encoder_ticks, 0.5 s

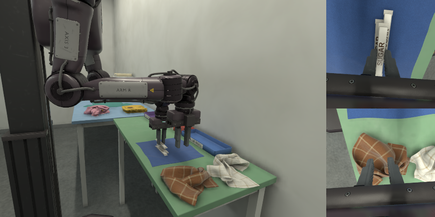R joints -12 -8 16 109 -37 -97 -71, 371 -252 122, 0 0 -100, 100 -1 0, 25. L joints 11 -2 -39 73 -32 -81 -20, 390 -40 40, 0 0 -100, -100 0 0, 14. Torso joints 871. Base. Camera 58 -721 365, 43 88 -21, 90 -44 3
1908,1958,2233,3293,1632,949,1242,25,2169,2023,1606,2873,1688,1129,1819,14,871,0,0,2048

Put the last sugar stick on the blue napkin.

1908,1957,2233,3292,1632,949,1242,25,2194,2013,1573,2819,1712,1166,1821,11,871,0,0,2048
